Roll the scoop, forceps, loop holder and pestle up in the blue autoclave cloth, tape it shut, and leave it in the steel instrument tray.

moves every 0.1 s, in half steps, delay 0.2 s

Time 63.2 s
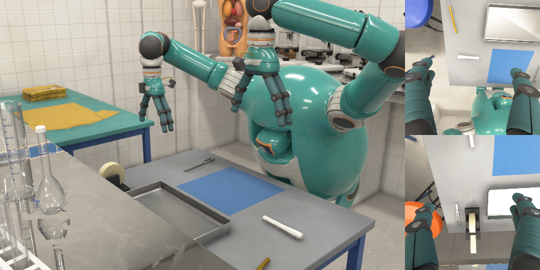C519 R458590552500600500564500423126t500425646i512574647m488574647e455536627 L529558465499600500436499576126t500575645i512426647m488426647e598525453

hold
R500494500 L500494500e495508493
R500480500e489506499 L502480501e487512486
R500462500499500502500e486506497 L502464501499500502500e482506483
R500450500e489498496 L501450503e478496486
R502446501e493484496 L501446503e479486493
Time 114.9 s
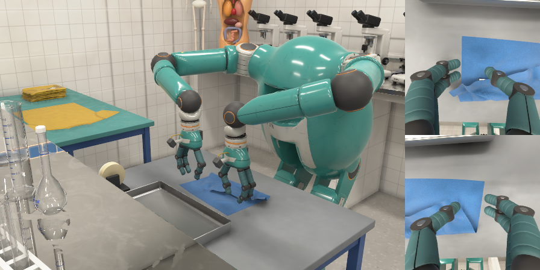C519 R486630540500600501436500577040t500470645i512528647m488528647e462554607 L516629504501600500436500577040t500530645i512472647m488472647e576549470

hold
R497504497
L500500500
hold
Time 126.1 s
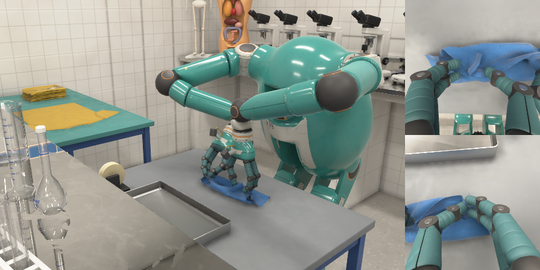C519 R500632547447570452434502575000t500485644i512497645m488498644e465568603 L525630523500600500436500577040t500529646i512472646m488472647e573548471

Rt500493501i500518501
hold
hold
hold
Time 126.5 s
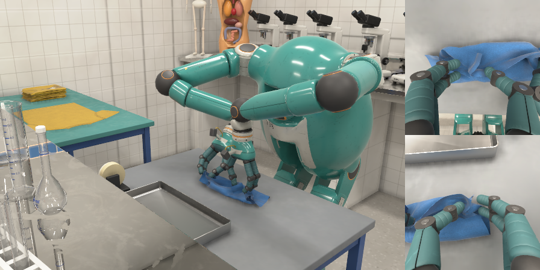C519 R500632547447570452434502575026t500477645i512519646m488521646e465568603 L525630523500600500436500577040t500529646i512472646m488472647e573548471

R503498503t500495500i500506500m500505500
R506492508504500498500e501486490
R509486511508502494500e500466484
R512480510513502490500e499458486
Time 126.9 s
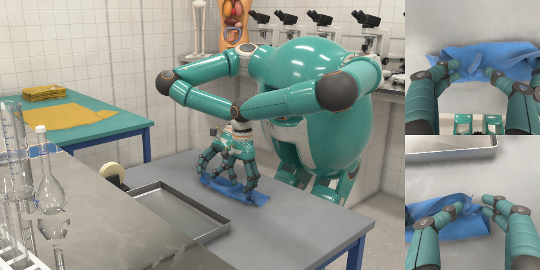C519 R500632548447570453435502576036t500473645i512526647m488526646e465567602 L525630523500600500436500577040t500529646i512472646m488472647e573548471

R510478506518502484500e494456498
R509476502521502478500
R505474497522502474500
R498476490523500472500e487466531
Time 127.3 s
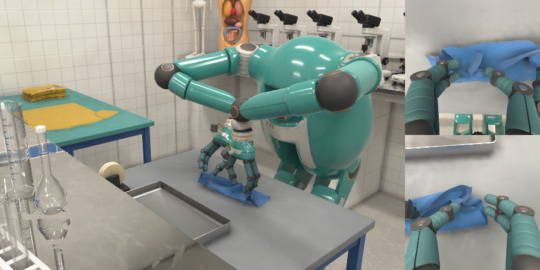C519 R503627550455581463436500577039t500471645i512528647m488528646e464557601 L525630523500600500436500577040t500529646i512472646m488472647e573549471

R487480484524500471500
R480484480524500471500
R473488473524500471500
R467492467524500471500
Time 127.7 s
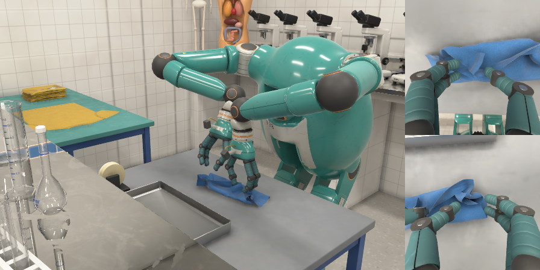C519 R501623547473594478436500577039t500471645i512528647m488528646e462550607 L525630523500600500436500577040t500529646i512472646m488472647e573548471

R460502464523500472500
R458514462521500475500
R465528470517498480500
R479540482510498485500
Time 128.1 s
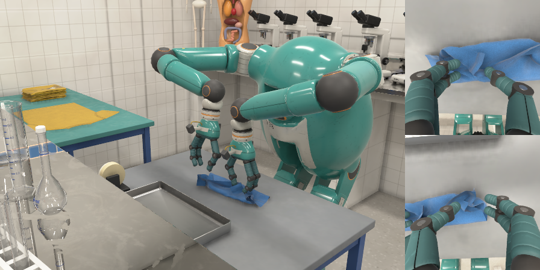C519 R494624540493600495436500577039t500471645i512528647m488528646e462549607 L525630523500600500436500577040t500529646i512472646m488472647e573548471

R497542497
R514532514501500498500
R529516524
R537502531
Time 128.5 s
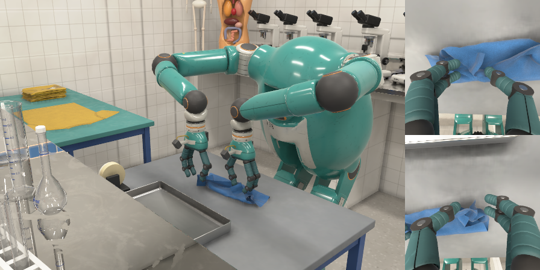C519 R492631538500600500436500577039t500471645i512528647m488528646e463555605 L525630523500600500436500577040t500529646i512472646m488472647e573548471

R540494533e498490509
R535492532
R531498526
R523506519
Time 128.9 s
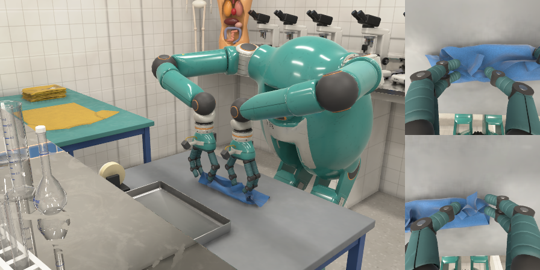C519 R500631546500600499436500576039t500471645i512528647m488528646e462553607 L525630523499600500436500577040t500529646i512472646m488472647e574548471

R515506513
hold
hold
hold
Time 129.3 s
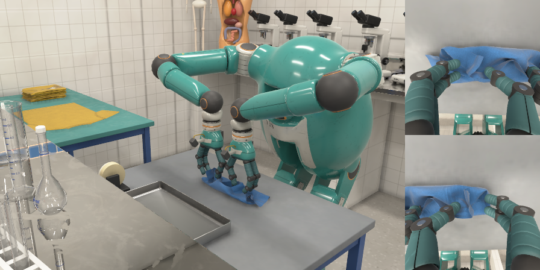C519 R504632549500600500436500577039t500471645i512528647m488528646e462554608 L525630523500600500436500577040t500529646i512472646m488472647e573548471

hold
R494500508 L509500492
R487500518 L520500483
R484500528 L526500475
R481502531 L532502472
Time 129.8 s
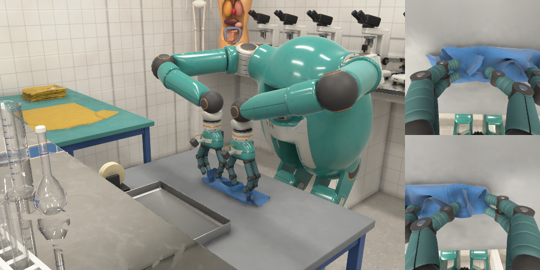C519 R502632550500600500436500577039t500471645i512528647m488528646e461554610 L527630521500600500436500576040t500529646i512472646m488472647e576548470

R477504533 L533502467
R476506532 L531504466
R476506532 L530506468
R476506532 L530506465
